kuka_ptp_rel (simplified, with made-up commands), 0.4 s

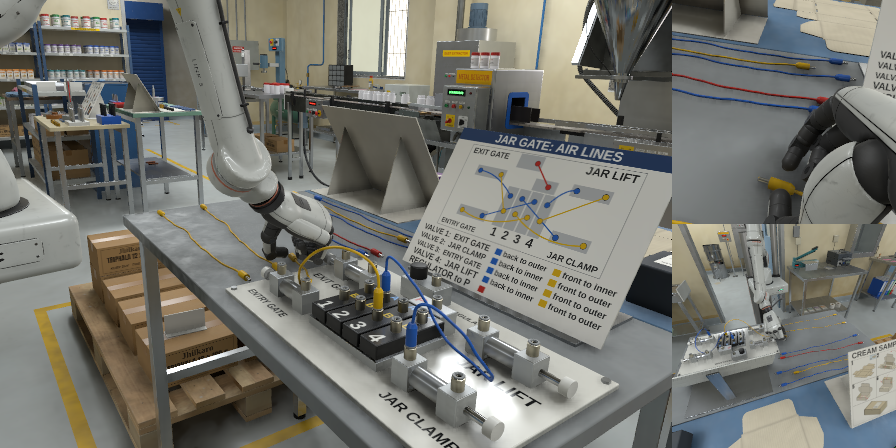R joints 17 39 128 -29 -39 62, 599 -29 9, 14 42 -89, 95 -32 0, 11, tips 24 43 154, 25 90 157, 9 62 105, -14 57 93, -30 55 84. Torso joints 582. Base. Camera -2 -849 390, 63 72 -29, 76 -65 2

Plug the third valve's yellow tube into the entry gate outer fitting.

PTP_REL {A1 -0.27, A2 1.98, A3 -0.78, A4 1.72, A5 -1.06, A6 -1.12}
GRIP(11.0)
